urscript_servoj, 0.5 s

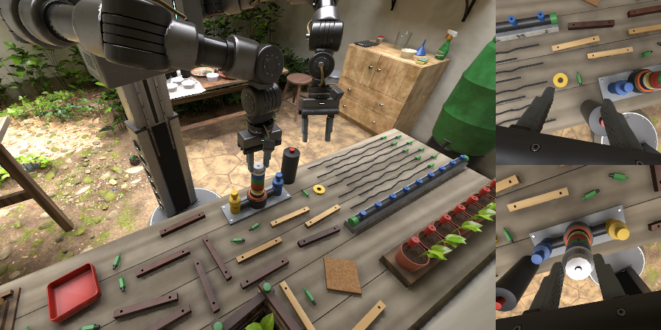R joints 92 -9 -111 70 -70 9 10, 531 36 180, 0 0 -100, -34 -94 0, 40. L joints 101 39 -123 102 -39 -5 -70, 594 234 211, 32 -28 -91, -66 -75 0, 62. Torso joints 867. Camera 864 -336 627, -53 52 -67, 70 71 0
servoj([1.6125, -0.1623, -1.9395, 1.2214, -1.2303, 0.1634, 0.1821]) # right
rq_move(163) # right
servoj([1.7699, 0.6835, -2.1554, 1.7820, -0.6846, -0.0903, -1.2272]) # left
rq_move(111) # left
set_torso([0.867])

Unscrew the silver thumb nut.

servoj([1.6135, -0.1606, -1.9345, 1.2229, -1.2351, 0.1628, 1.3702]) # right
servoj([1.7722, 0.6840, -2.1548, 1.7828, -0.6863, -0.0884, -1.2261]) # left
set_torso([0.865])
